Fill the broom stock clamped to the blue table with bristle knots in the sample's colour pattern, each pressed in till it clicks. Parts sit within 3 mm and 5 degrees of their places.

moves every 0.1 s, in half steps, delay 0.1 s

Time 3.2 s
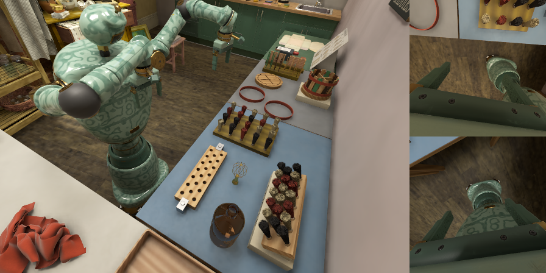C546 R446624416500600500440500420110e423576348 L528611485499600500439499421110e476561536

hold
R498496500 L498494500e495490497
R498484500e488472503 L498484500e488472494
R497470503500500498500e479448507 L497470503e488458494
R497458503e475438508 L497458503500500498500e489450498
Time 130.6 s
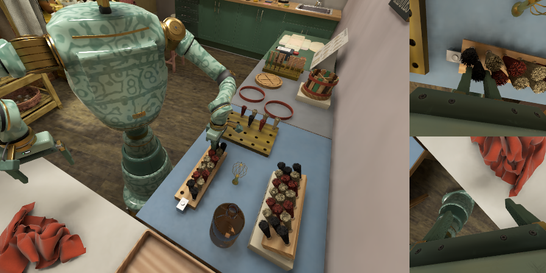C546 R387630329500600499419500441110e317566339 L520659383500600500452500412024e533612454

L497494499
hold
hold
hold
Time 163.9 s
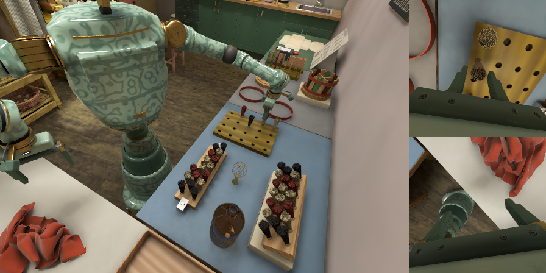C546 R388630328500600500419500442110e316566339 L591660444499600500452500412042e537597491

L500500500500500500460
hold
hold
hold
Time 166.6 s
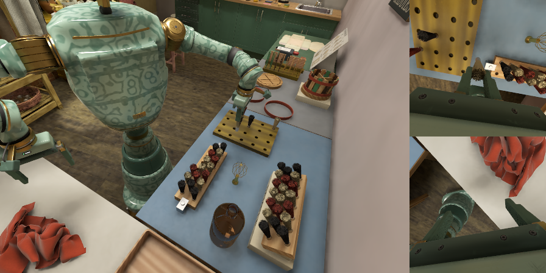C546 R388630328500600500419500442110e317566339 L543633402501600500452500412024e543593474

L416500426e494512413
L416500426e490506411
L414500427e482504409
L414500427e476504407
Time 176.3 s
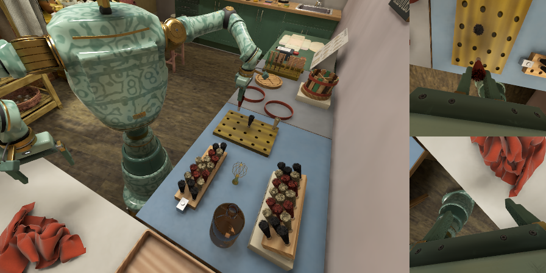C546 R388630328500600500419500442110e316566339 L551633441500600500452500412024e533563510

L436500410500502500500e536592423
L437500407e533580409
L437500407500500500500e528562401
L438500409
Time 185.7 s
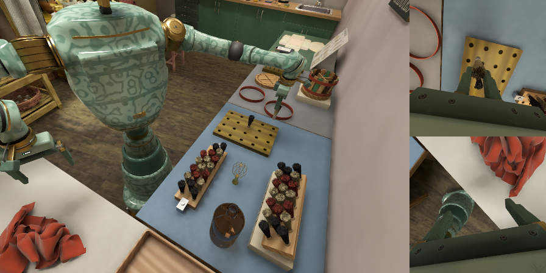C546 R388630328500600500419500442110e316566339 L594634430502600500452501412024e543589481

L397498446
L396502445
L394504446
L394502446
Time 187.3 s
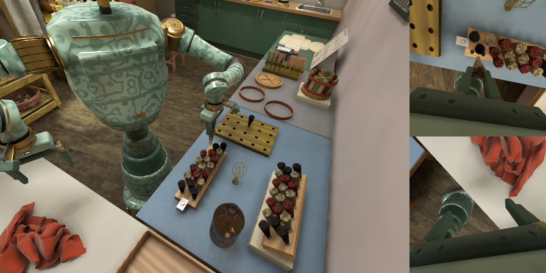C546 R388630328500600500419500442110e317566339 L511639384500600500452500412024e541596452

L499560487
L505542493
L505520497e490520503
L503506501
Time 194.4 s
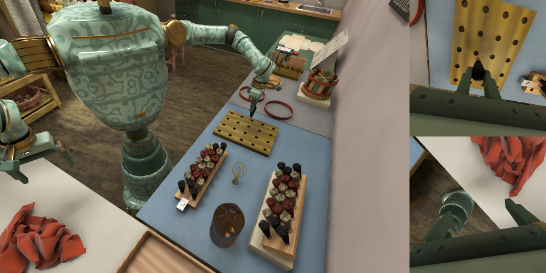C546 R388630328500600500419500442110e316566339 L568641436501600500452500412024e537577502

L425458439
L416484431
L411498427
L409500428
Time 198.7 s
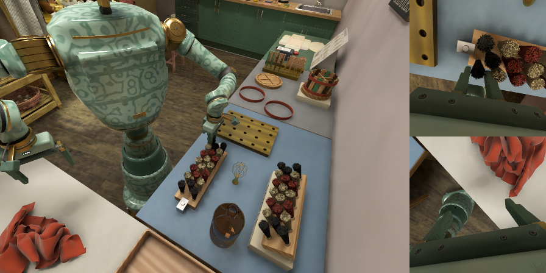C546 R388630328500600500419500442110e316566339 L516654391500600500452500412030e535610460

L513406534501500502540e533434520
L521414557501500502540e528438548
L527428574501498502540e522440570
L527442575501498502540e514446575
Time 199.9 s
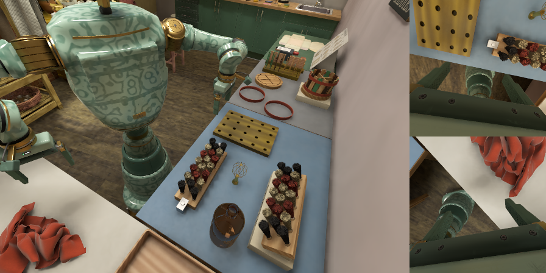C546 R388630328500600500419500442110e316566339 L525623412500600500452500412110e544585481

hold
hold
hold
hold
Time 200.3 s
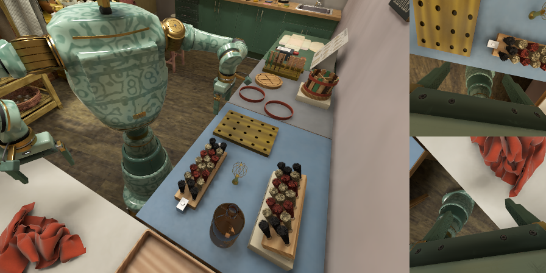C546 R388630328500600500419500442110e316566339 L525624412500600500452500412110e544585481

hold
hold
hold
hold
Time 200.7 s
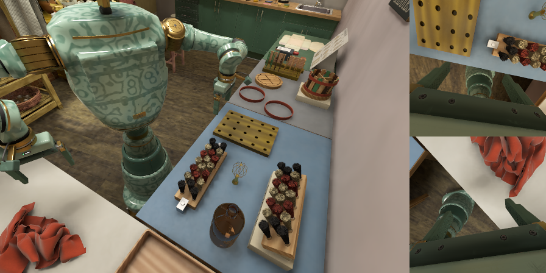C546 R388630328500600500419500442110e316566339 L525624412500600500452500412110e544585481

done
